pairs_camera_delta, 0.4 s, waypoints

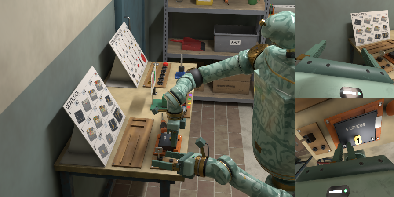R 110 184 1723, 1 89 45, 19 -44 88, 16. L 49 201 1375, -91 -11 40, 41 -12 90, 110. Base. Camera 966, -1 -90 -44

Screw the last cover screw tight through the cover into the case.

R: position x=+1 y=+0 z=+0 rotation rx=-0.2 ry=-48.4 rz=-24.1 | L: position x=+0 y=+0 z=+0 | base forward=+0 left=+0 turn_left=+0.0
